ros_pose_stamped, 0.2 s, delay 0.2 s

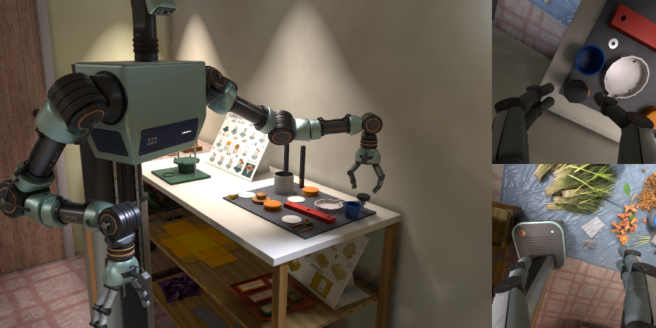R 185 -260 825, 0 -6 -100, 1 -100 6, 126, tips 0 -75 146, 12 74 147, -12 74 147. L 486 642 937, 0 -1 -100, -100 -6 0, 59, tips 0 39 146, 12 -38 147, -12 -38 147. Base. Camera 858 -841 1426, -49 83 -27, 86 51 1
right_pose: {position: {x: 0.1846, y: -0.2602, z: 0.8253}, orientation: {x: 1.000, y: 0.005, z: 0.001, w: 0.031}}
right_gripper: {position: 0.1261}
right_thumb: {thumb_x: 0.0000, thumb_y: -0.0749, thumb_z: 0.1456}
right_index: {index_x: 0.0115, index_y: 0.0737, index_z: 0.1467}
right_middle: {middle_x: -0.0115, middle_y: 0.0737, middle_z: 0.1467}
left_pose: {position: {x: 0.4860, y: 0.6422, z: 0.9370}, orientation: {x: 0.727, y: -0.686, z: 0.001, w: 0.002}}
left_gripper: {position: 0.0592}
left_thumb: {thumb_x: 0.0000, thumb_y: 0.0387, thumb_z: 0.1456}
left_index: {index_x: 0.0115, index_y: -0.0376, index_z: 0.1465}
left_middle: {middle_x: -0.0115, middle_y: -0.0376, middle_z: 0.1465}
base: {forward: 0.0000, left: 0.0000, turn_left: 0.000}

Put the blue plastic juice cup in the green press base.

right_pose: {position: {x: 0.1850, y: -0.2605, z: 0.8250}, orientation: {x: 1.000, y: 0.005, z: 0.001, w: 0.030}}
right_index: {index_x: 0.0115, index_y: 0.0736, index_z: 0.1468}
right_middle: {middle_x: -0.0115, middle_y: 0.0736, middle_z: 0.1468}
left_pose: {position: {x: 0.4813, y: 0.6566, z: 0.9307}, orientation: {x: 0.717, y: -0.697, z: 0.000, w: 0.000}}
left_gripper: {position: 0.0598}
left_thumb: {thumb_x: 0.0000, thumb_y: 0.0390, thumb_z: 0.1457}
left_index: {index_x: 0.0115, index_y: -0.0382, index_z: 0.1465}
left_middle: {middle_x: -0.0115, middle_y: -0.0382, middle_z: 0.1465}
base: {forward: -0.0001, left: 0.0000, turn_left: 0.000}
